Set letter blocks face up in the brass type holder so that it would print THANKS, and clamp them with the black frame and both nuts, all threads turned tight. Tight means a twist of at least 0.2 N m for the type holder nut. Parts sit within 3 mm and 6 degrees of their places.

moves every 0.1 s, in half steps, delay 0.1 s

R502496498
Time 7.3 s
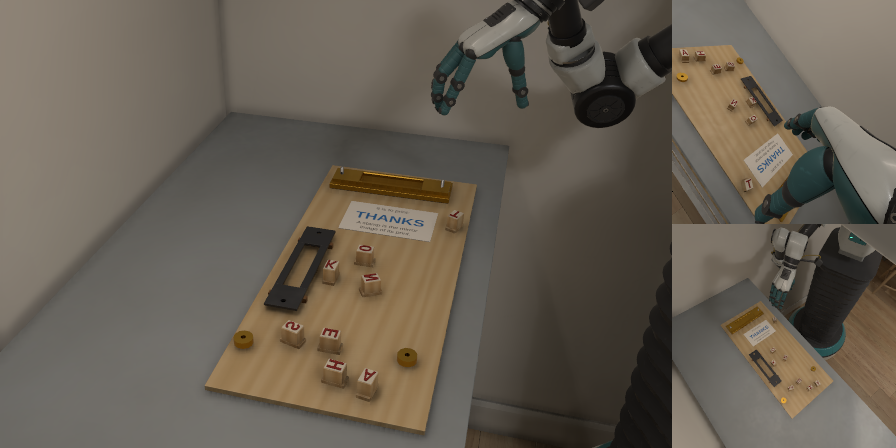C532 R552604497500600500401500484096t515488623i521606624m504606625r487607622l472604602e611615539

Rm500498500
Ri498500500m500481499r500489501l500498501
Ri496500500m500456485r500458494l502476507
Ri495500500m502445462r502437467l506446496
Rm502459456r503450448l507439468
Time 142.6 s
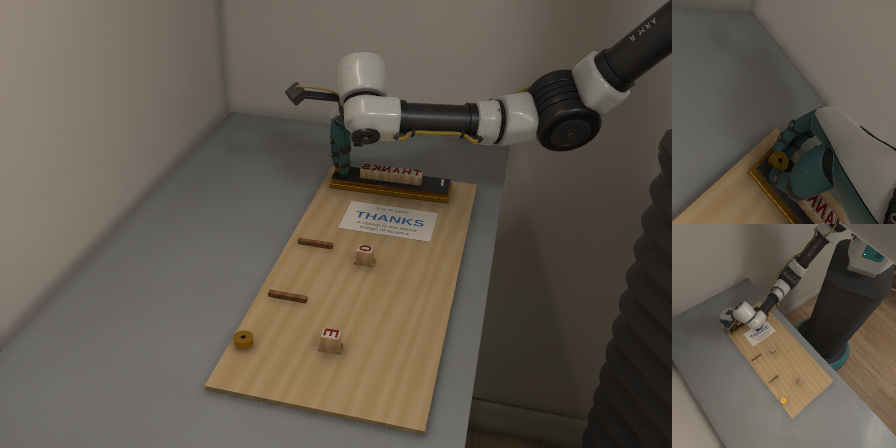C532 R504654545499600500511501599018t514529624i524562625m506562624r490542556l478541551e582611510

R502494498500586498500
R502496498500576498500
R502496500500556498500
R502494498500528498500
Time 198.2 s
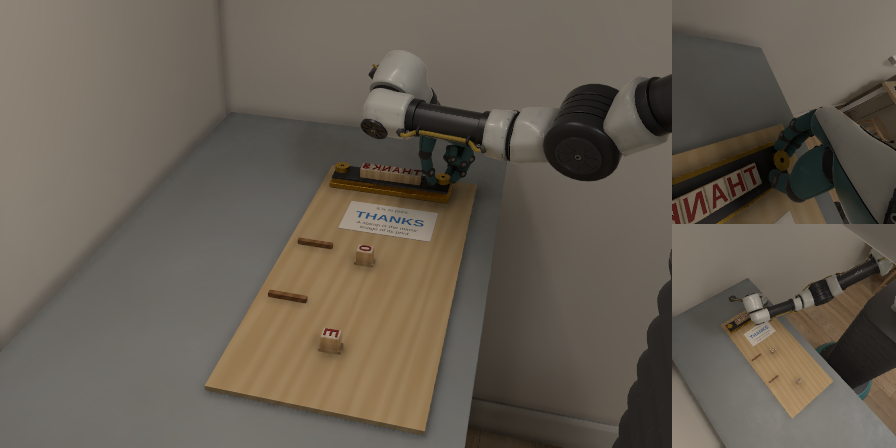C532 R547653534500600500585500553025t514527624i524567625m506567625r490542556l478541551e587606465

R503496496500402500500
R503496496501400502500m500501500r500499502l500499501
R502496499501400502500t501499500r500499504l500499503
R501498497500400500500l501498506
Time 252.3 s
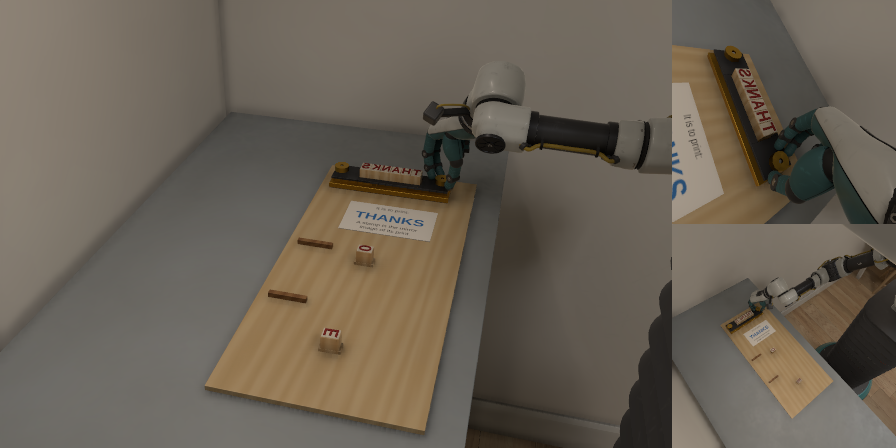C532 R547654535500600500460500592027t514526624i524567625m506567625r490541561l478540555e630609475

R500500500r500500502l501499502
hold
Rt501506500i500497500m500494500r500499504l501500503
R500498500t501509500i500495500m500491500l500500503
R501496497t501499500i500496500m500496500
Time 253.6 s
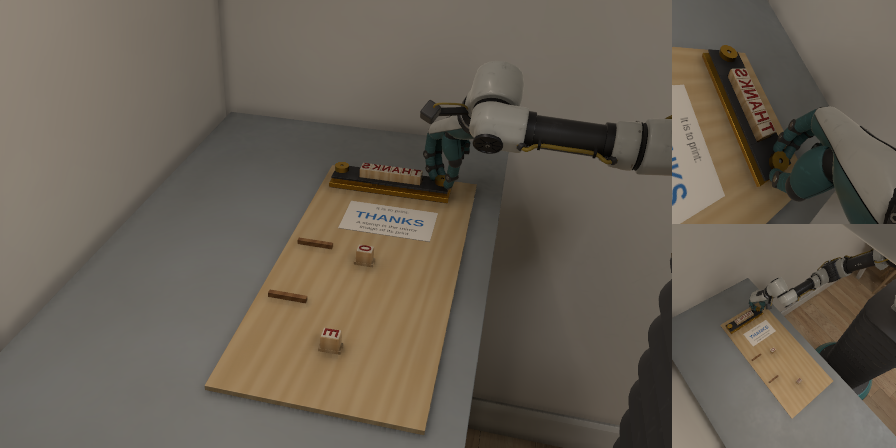C532 R548654535500600500468500595018t514529624i524562625m507562625r490540563l479539557e627611473

R499496498500542500500t503519494i498492497m499491496r500500497l500500498
R499496498500542500500t503521493i498490497m500490496r500500497l500500498
R499496498502540499500t504523492i498489496m500489495l500500498
R499496498502542499500t504524492r500501497l500501498
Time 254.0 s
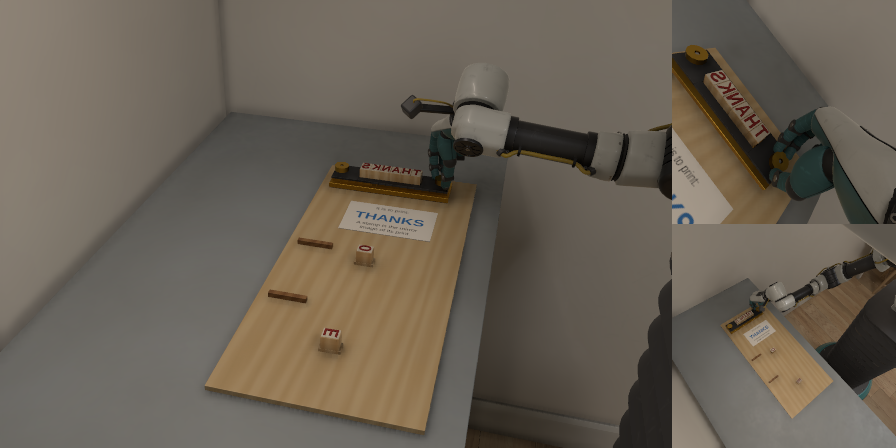C532 R548654535499600499495501600017t514530624i523562625m506561625r490540559l479540554e618614469

R499496498500542500500l500501498
R499496498500542500500
R499496498500542500500r499501499l500501499
R499496498502542499500
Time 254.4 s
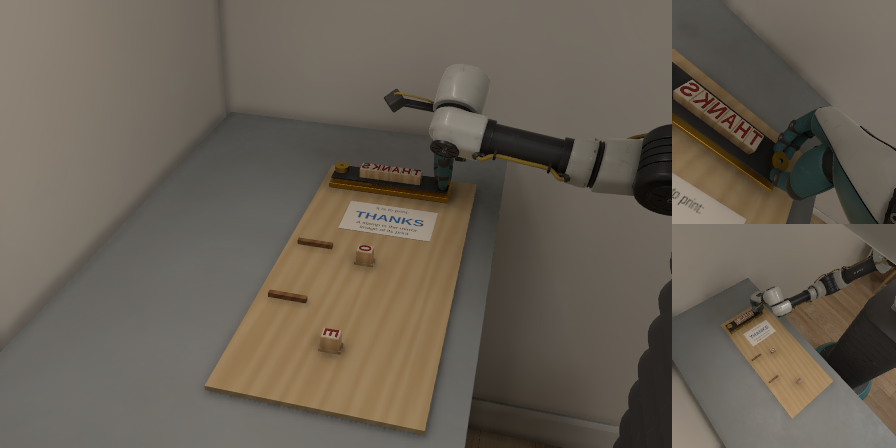C532 R548654535499600500524500597017t514530624i523562625m506561625r490541557l478541552e609614466

R500496500502542499500
R499496498500540500500r500502499
R499496498500526500500
hold
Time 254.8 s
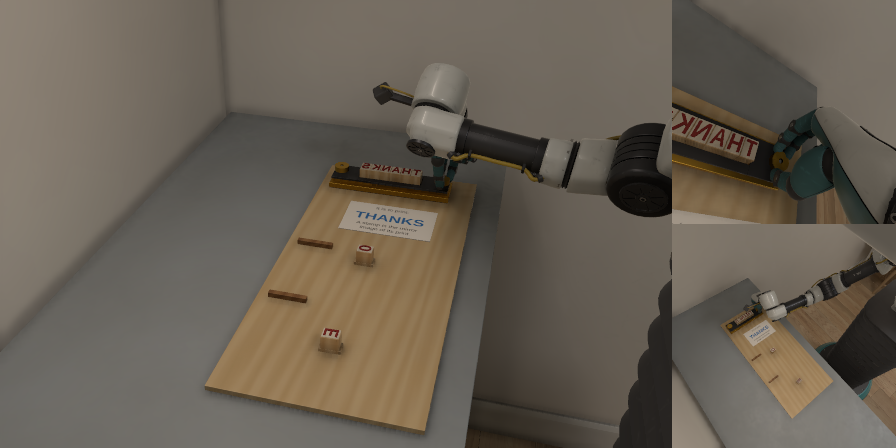C532 R548654535499600500547500588017t513530624i523562625m506561625r490542556l478542551e602613465

hold
Rt505522492
Rt503511497i499495499m500494498
Rt500499500i500501500m500501500
Rt500498500i500502500m500502500
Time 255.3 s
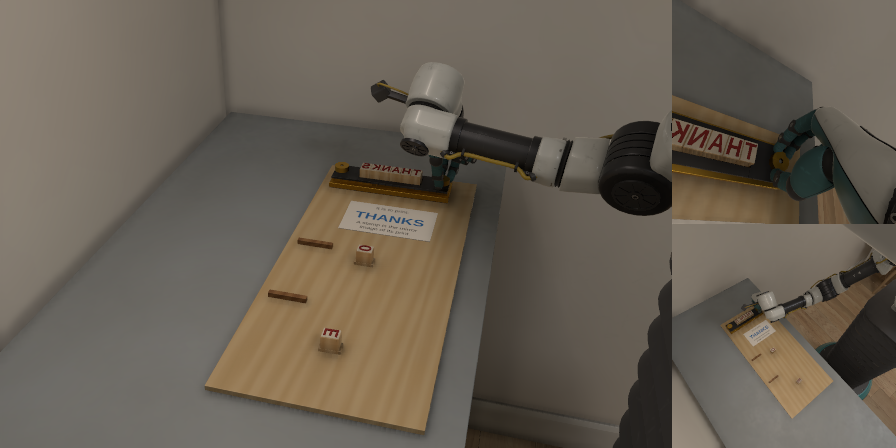C532 R547654535500600500551500586019t513529624i523563625m506563625r490543556l478542551e600613465

R500496500t500496500i500504500m500504500
Rt500496500i500504500m500504500
Ri500502500
Rt501499500i500501500m500502500r500499502l500499501
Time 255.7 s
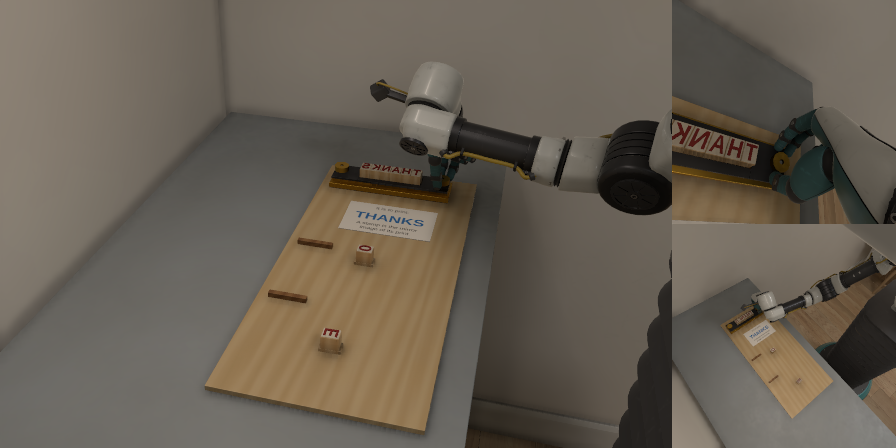C532 R547654535499600500551500586027t513525624i523567625m506567625r490543556l478542551e600612465

R503496496t502500500i500501500m500502500r500498506l500500503
Rr500499505l500499503
Ri500501500r500499503l501498506
Ri500501500r500500502
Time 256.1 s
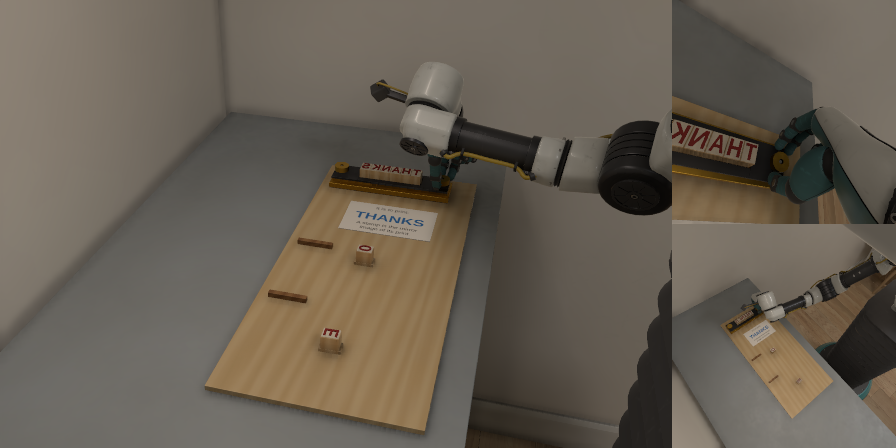C532 R547654535500600500551500586029t514525624i523568625m506569625r490541561l478540555e600612465

Rr500500502l500500503
Rr500500502l500500502
Rr500500502
Rr500500502
Rr500500502
hold
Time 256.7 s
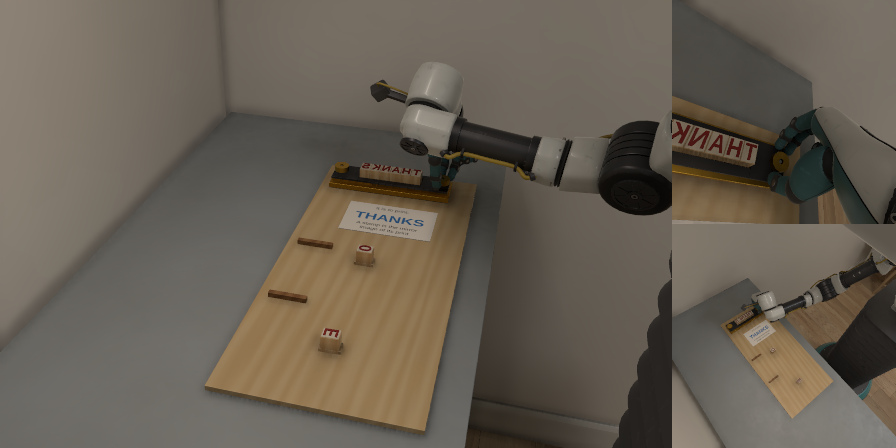C532 R547654535500600500551500586029t514525624i523569625m506569625r490541566l478539559e600612465

Rr500499501
hold
R501494497
hold
R501494497
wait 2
R501496497500498500500m500499500
R501496497500492500500t501503500m500498500
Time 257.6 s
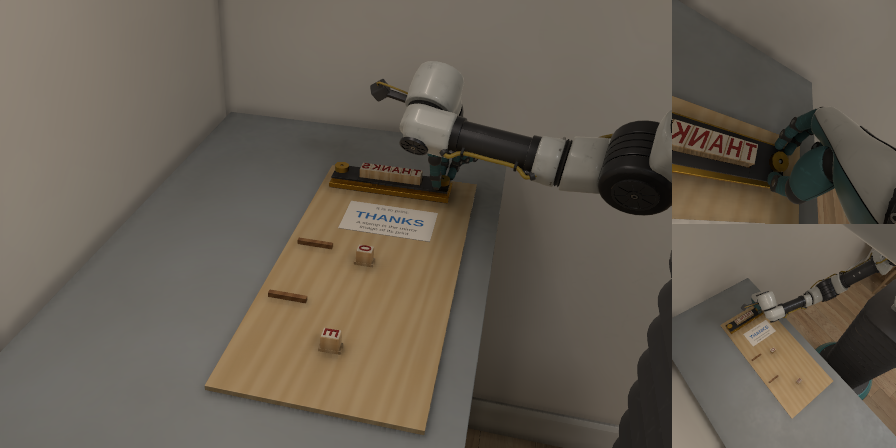C532 R547653535500600500551500586029t514525624i523569625m506569625r490540566l478539559e600612465

R503496496500480500500t501508499i500497500m500496499r500501498l501500499
R503496498500450500500t501500500i501500500m500501500r500501500l501500500
R503498498500418500500t500498500m500502500r500500501
R503496498500400500500t499496500i500501500l500500501
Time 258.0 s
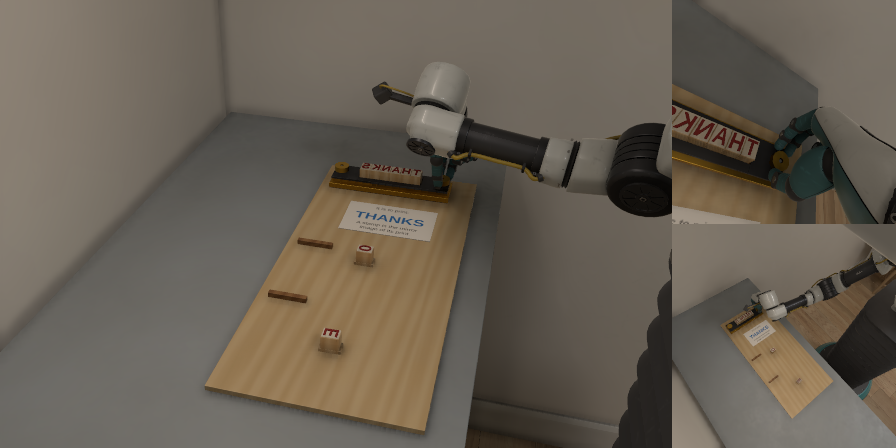C532 R547654535500600500530500595025t516528624i524567625m506567625r490541565l479539559e611614467

R501496497500396500500
R501494497500396500500t500499500
R501494497501402502500
R500494496499436503500
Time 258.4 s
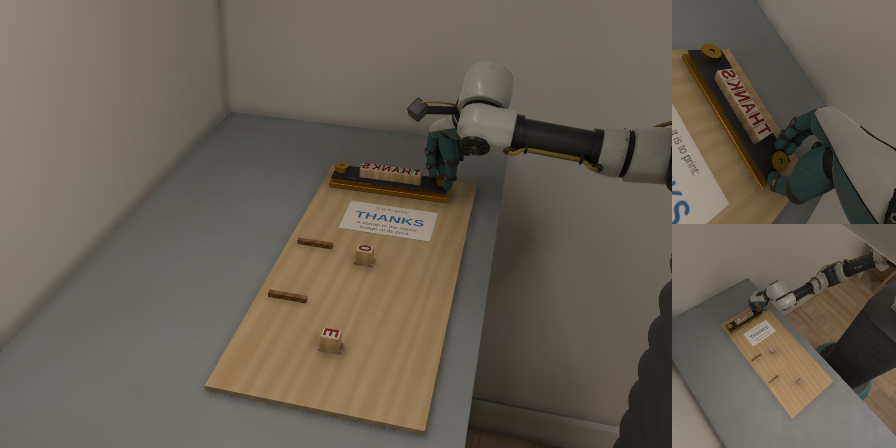C532 R548654535501600500461500592029t515525624i524568625m506569625r490540566l479539560e631608476

R498496497499472503500
hold
hold
R502496499500500500500
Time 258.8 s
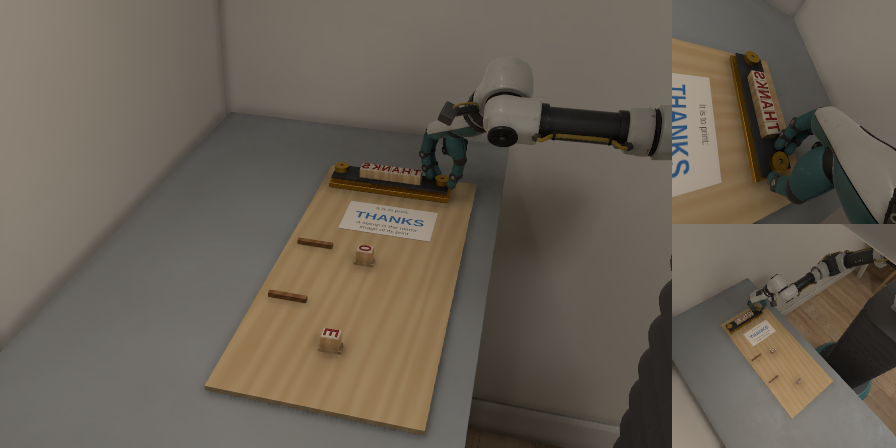C532 R547653534500600500444500583029t515525624i524568625m506569625r490540566l479539560e635605478

R502496499
R502498499500502500500t500504500i500496500m500495500
R500498500500508500500
R499498498500520500500i500496500m500495500
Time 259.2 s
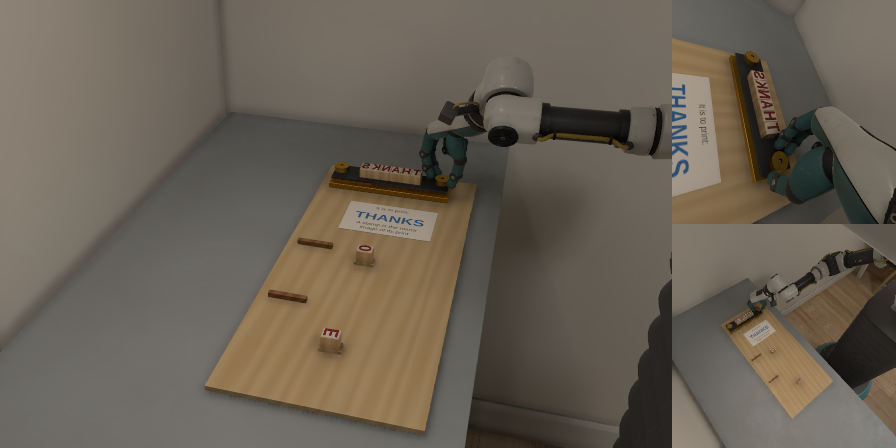C532 R548654534500600500444500583025t515527624i524566625m506566625r490540566l479539560e634605478

R499498498500532500500t500503500i500497500
R499498498500550500500t500501500i500499500m500499500
R499498498502574499500t501505499i500498499m500498499r500500498l500500498
R499496498502592499500t502510497i499496498m500496498r500500497
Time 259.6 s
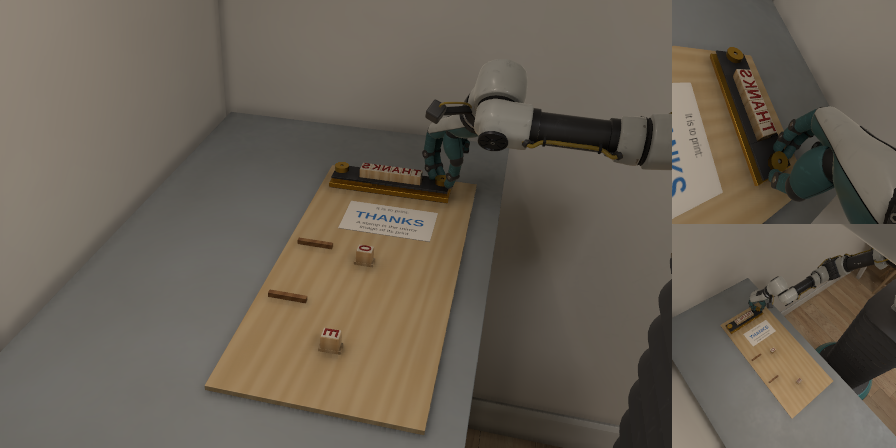C532 R548654535500600499469500595021t514528624i524564625m506563625r490540566l479539560e626611472

R498496497499598498500t502510497r500500497l501500497
R497496499499600498500t502510497i499495499m500496498r500500497
R497496499501600497500m500496499r500500497l501501497
R499496498502600499500t504510498r500500497
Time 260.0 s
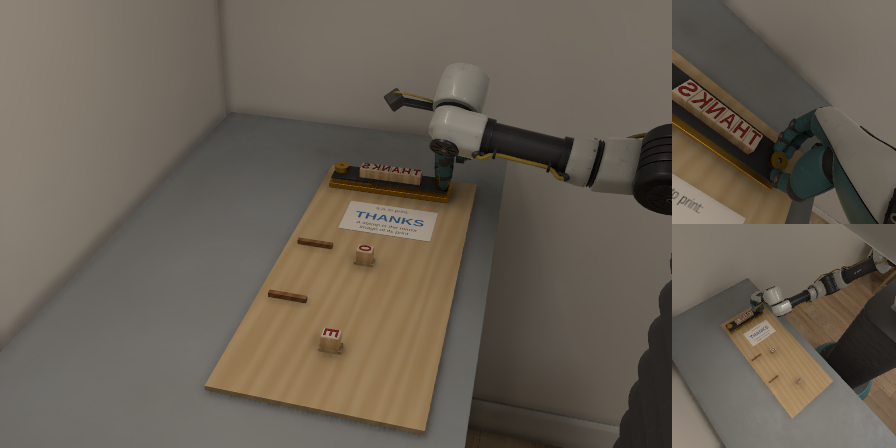C532 R548654535500600499535501594018t512529623i523563625m506562624r490540562l479539556e604613466

R499496498502600499500r500500497l500500498
R499496498502592499500t506510498i499497499m499495498r500500497l500500498
R499496498499580498500
R501496497499572498500t507510498r500501498l500501498
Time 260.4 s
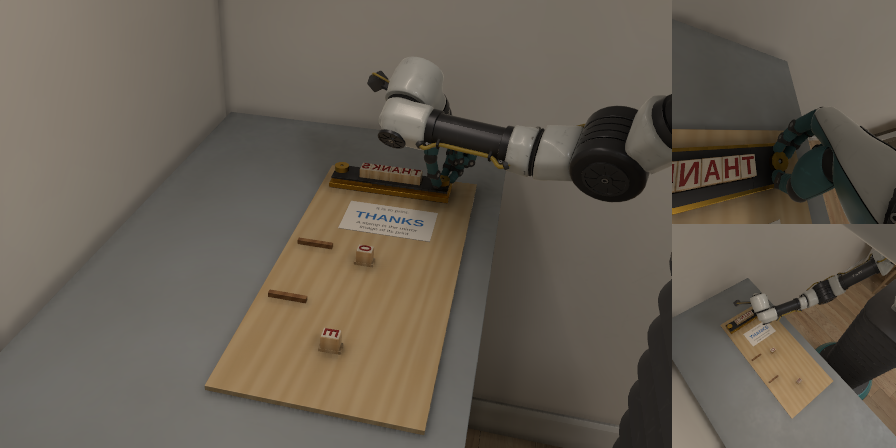C532 R547654535500600500584500553018t513530624i523562625m506564625r490540559l479540553e584603466

R503496496500556500500
R503494494500528500500
Rm500492497r499501499l500501499
hold
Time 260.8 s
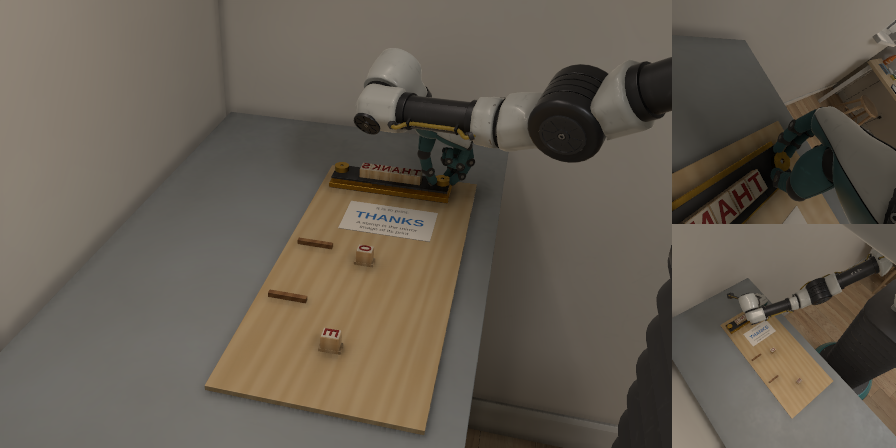C532 R547654535500600500597500525018t513531624i524562625m506565625r490541557l479541552e576594468

R504496495
Rr500501499
hold
Rt504506499i499498500m500494498
R503496496500494500500t501502500i500499500m500498500
R503496496500482500500t500499500i500501500m500501500r500499501
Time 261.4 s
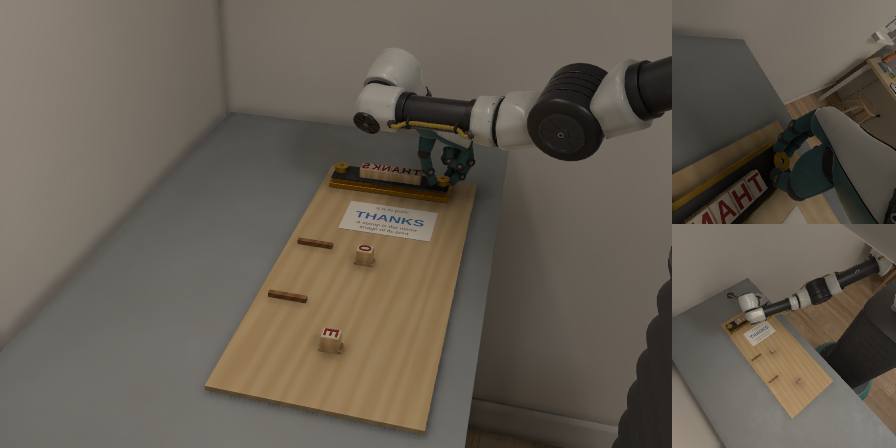C532 R547654535500600500596500526019t513530624i524562625m506565626r490542556l478542551e576595468

R503496496500458500500t500497500i500503500m500503500
R504496495500436500500i500503500
R503496496500424500500
R503496498501410502500
